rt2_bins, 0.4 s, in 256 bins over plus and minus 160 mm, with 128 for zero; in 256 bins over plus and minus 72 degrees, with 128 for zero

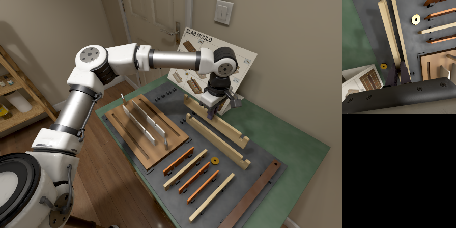R 779 -14 131, 0 0 -100, -100 0 0, 9. Base. Camera 412 -240 596, 40 53 -74, 77 -64 -4

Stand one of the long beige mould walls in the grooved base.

0 92 195 126 128 128 128 254 128 128 128
